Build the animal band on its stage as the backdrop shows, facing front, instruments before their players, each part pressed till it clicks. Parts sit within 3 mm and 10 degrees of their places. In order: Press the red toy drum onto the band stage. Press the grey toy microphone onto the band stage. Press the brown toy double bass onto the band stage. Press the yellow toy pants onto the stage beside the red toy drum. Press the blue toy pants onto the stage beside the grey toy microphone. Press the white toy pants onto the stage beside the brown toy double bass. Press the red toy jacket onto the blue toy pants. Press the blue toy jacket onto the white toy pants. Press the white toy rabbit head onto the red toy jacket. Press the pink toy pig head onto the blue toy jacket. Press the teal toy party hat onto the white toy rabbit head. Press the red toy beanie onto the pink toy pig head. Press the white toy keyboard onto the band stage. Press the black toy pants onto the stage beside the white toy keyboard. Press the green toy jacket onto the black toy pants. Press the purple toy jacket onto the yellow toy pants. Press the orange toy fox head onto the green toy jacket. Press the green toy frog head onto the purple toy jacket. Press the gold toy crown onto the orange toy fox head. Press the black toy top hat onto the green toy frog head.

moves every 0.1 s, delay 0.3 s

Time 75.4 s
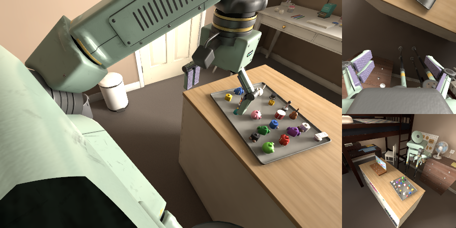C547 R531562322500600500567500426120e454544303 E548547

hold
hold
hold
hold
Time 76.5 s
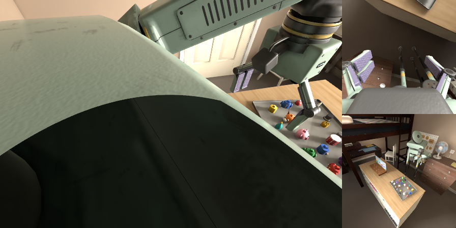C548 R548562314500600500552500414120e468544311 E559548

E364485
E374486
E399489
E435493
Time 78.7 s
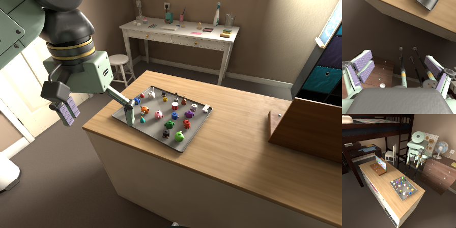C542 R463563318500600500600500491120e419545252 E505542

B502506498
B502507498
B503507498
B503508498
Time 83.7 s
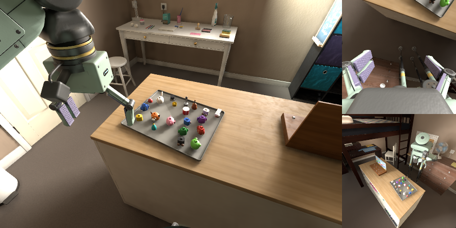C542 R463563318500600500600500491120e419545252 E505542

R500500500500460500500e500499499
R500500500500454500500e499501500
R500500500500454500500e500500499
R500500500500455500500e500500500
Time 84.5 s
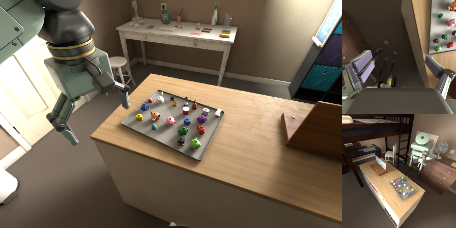C542 R463564318500600500561500580120e421541248 E505542

hold
R500500500
hold
hold
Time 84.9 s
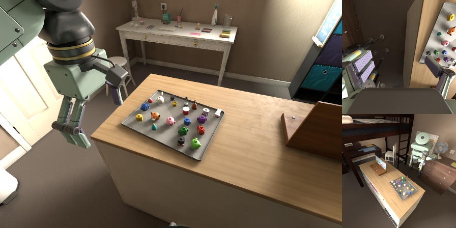C542 R463564318500600500534500594120e420542249 E505542

B506505499
B516513498
B527521497
B536528496
B542533495
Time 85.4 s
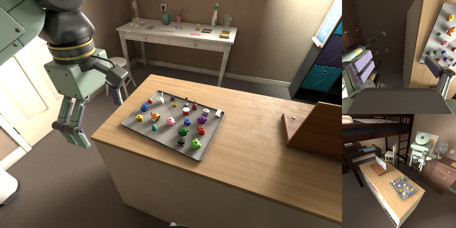C542 R463563318500600500534500594120e420542248 E505542

B545537494
B545536494
B542534494
B536528495
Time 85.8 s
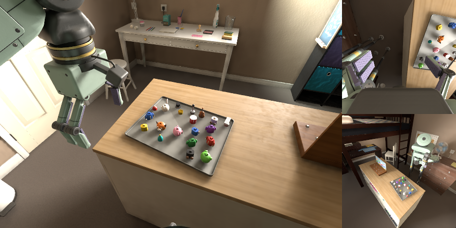C542 R463564318500600500534500594120e420542249 E505542

B527522497
B516513498
hold
B500502499
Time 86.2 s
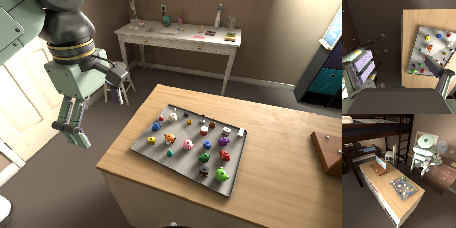C542 R463564318500600499534500594120e422542247 E505542

B500505498
B501510497
B502515496
B503519494
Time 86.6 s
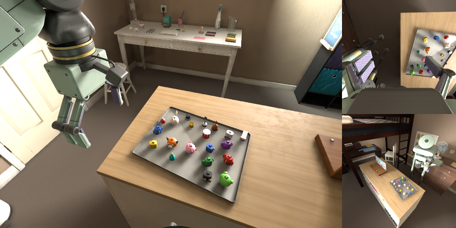C542 R463564318500600500535500594120e420542249 E505542

B504522493
B504525492
B505528491
B505532490
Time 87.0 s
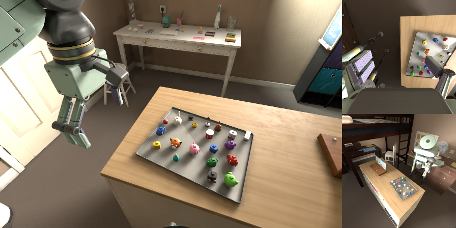C542 R463564318500600500534500594120e420542249 E505542

B505535489
B505537488
B506538487
B507541487
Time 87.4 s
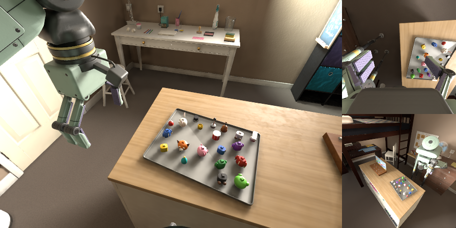C542 R463564318500600500534500594120e422542248 E505542

B507542487
B507543486
B507544485
B507544485
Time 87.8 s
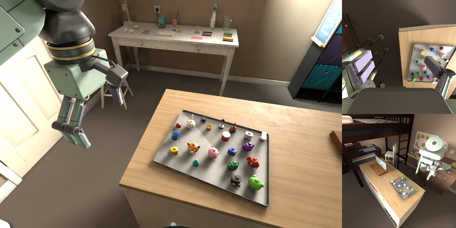C542 R463564318500600500534500594120e422542248 E505542

B507545485
B507545486
B506544486
B506543486
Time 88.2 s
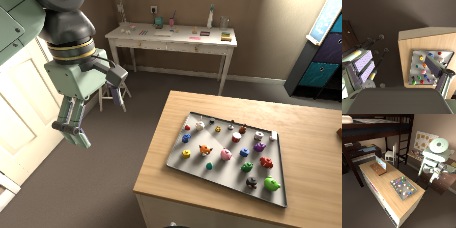C542 R463564318500600500534500594120e422542248 E505542

B507543486
B507541487
B506539488
B506537488
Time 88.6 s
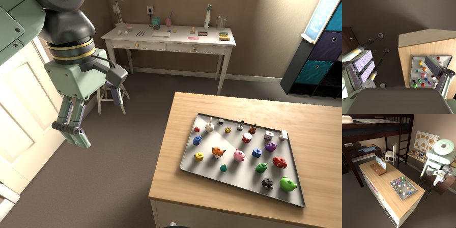C542 R463564318500600500534500594120e422542248 E505542

B505535488
B505532489
B504528491
B504525492
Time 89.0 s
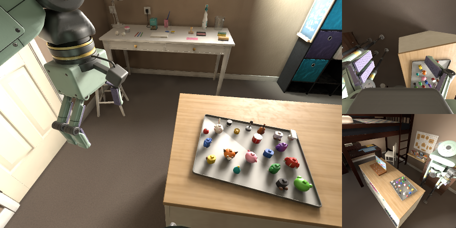C542 R463564318500600500534500594120e422542248 E505542

B503521493
B503518494
B502515496
B501511497
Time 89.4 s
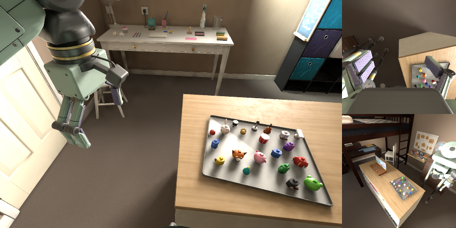C542 R463564318500600500534500594120e422542248 E505542

B501507498
hold
B500502498
B500504494
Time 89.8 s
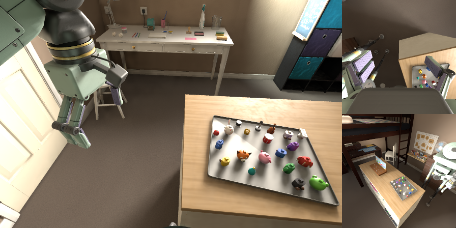C542 R463564318500600500534500594120e421542249 E505542

B500507490
B500511486
B500514482
B500518477
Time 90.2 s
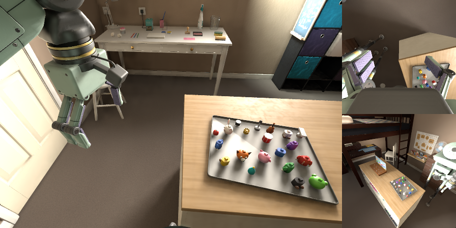C542 R463564318500600500534500594120e420542249 E505542

B501521473
B501523469
B501525466
B501528463
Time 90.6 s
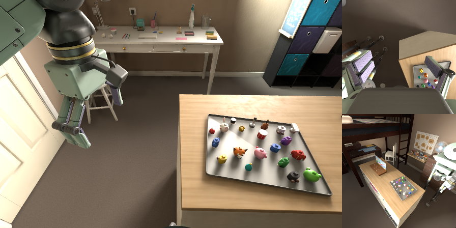C542 R463564318500600500534500594120e421542248 E505542

B501531459
B501533456
B501536453
B502538450
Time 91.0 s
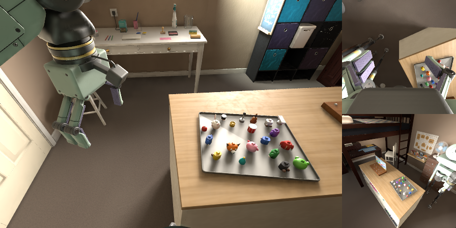C542 R463564318500600500534500594120e421542248 E505542

B502540448
B502541446
B502543444
B503544442
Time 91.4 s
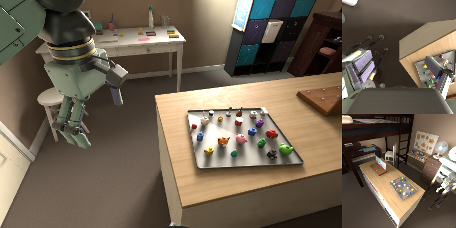C542 R463564318500600500534500594120e421542247 E505542

B503544442
B502545441
B502546439
B502546439
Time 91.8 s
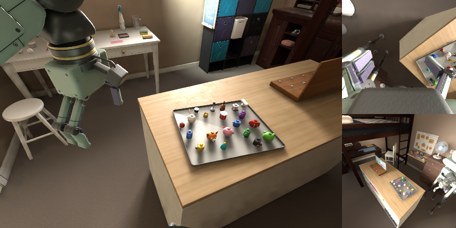C542 R463564318500600500534500594120e422542247 E505542

B503545440
B503544441
B503545441
B502544443
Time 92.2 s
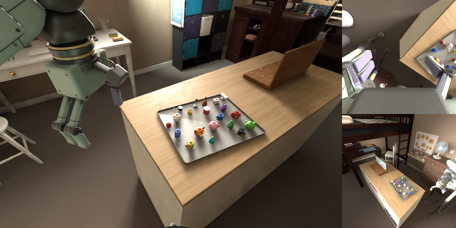C542 R463564318500600500534500594120e422542247 E505542

B502544442
B502542444
B502541446
B502540448
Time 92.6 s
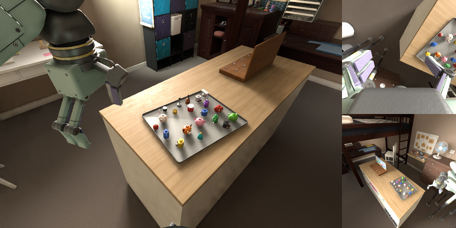C542 R463564318500600500534500594120e422542247 E505542

B502537451
B502535454
B501533456
B501531459
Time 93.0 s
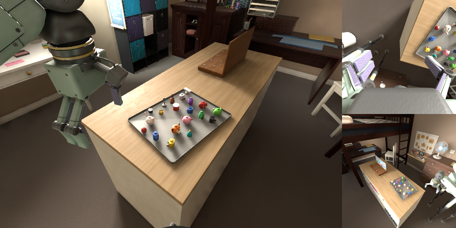C542 R463564318500600500534500594120e422542247 E505542

B501528463
B501525466
B500522470
B500520474
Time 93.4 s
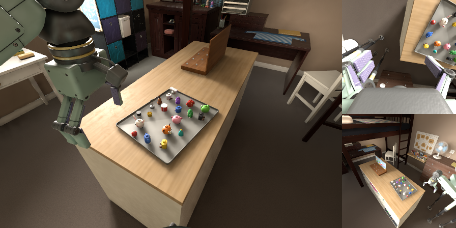C542 R463564318500600500534500594120e421542248 E505542

B500517479
B501513482
B500510487
B500507491
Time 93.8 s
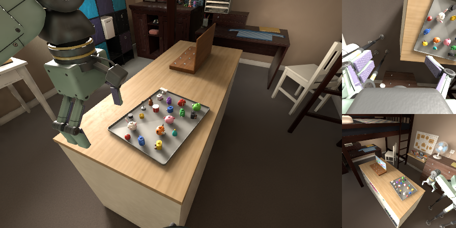C542 R463564318500600500534500594120e420542249 E505542

B500504495
hold
hold
hold
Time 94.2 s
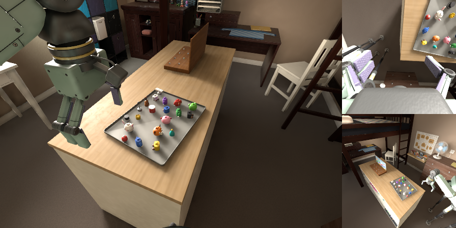C542 R463564318500600500534500594120e421542249 E505542

hold
hold
hold
hold
B500502500
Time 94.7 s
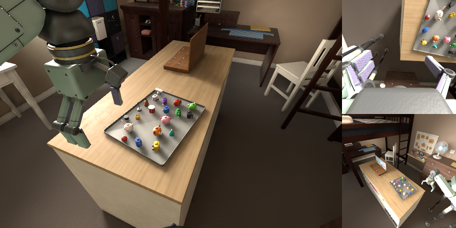C542 R463564318500600500534500594120e420542249 E505542

B501505499
B501507498
B501510497
B502512497
B502515496
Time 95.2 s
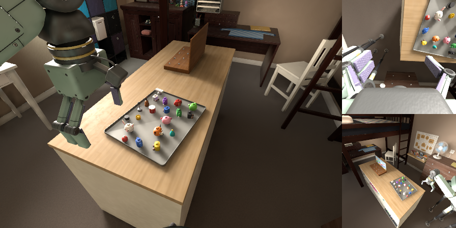C542 R463564318500600500534500594120e421542249 E505542

B502517496
B502519495
B503521495
B504524494
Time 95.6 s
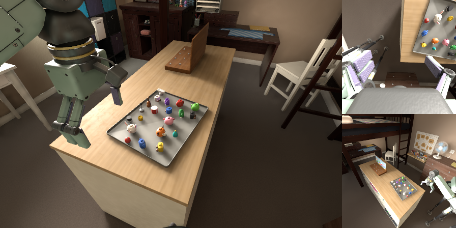C542 R463564318500600500534500594120e421542248 E505542

B504525494
B504527493
B504529492
B504531492
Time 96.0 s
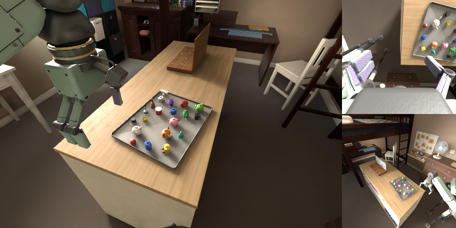C542 R463564318500600500534500594120e422542248 E505542

B504534492
B505535492
B505537491
B506538490
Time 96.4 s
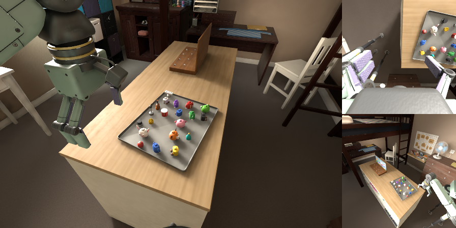C542 R463564318500600500534500594120e422542248 E505542

B506540489
B506541489
B506541490
B506543490
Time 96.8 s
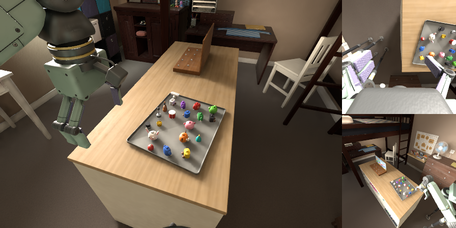C542 R463564318500600500534500594120e422542248 E505542

B506544489
B506545489
B506544489
B507546488
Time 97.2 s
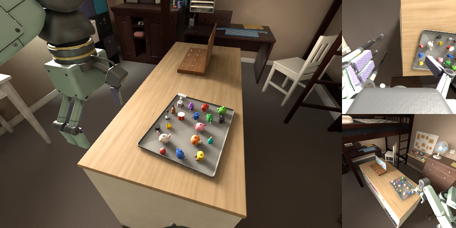C542 R463564318500600500534500594120e422542248 E505542

B507546488
B507547488
B506547488
B506546489
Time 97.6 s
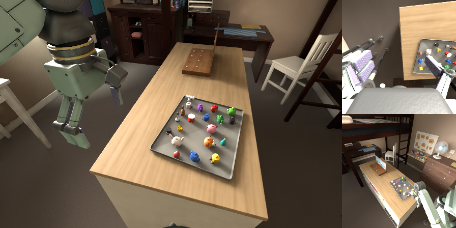C542 R463564318500600500534500594120e423542248 E505542

B507546489
B507546488
B507546488
B506545489
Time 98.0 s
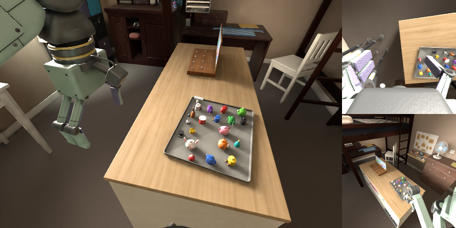C542 R463564318500600500534500594120e423542248 E505542

B506544489
B506544489
B507543489
B506543489
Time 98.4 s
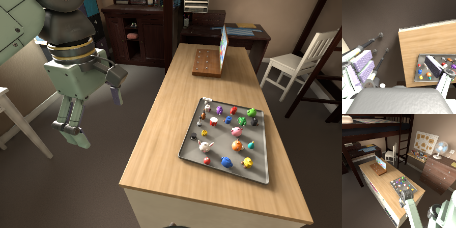C542 R463564318500600500534500594120e423542248 E505542

B506542489
B506540490
B506538491
B505538491
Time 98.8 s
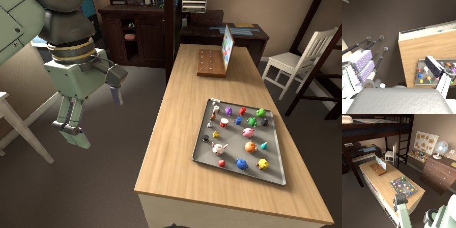C542 R463564318500600500534500594120e422542248 E505542

B505536491
B505534491
B504532492
B504530492
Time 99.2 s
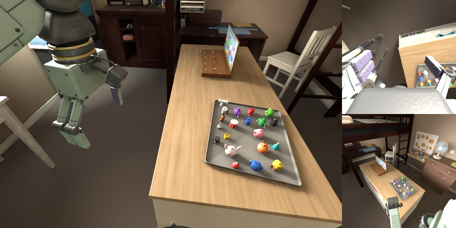C542 R463564318500600500534500594120e422542248 E505542

B504528493
B504527493
B503525494
B503522494
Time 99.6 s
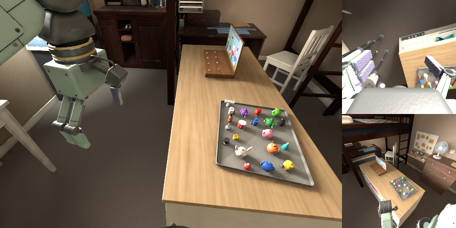C542 R463564318500600500534500594120e422542248 E505542

B503520495
B503518496
B502516496
B501513496
